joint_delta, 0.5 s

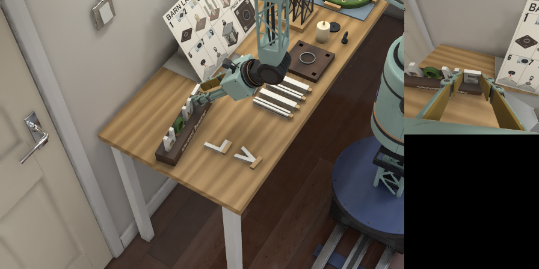R joints -49 45 138 38 -51 3, 620 426 882, 74 11 -66, 15 -99 0, 57. Torso joints 126. Base. Camera -193 1442 2334, 39 -47 -79, -83 -56 -7

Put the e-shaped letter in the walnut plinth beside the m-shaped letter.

R487463518524517482500 B500500500
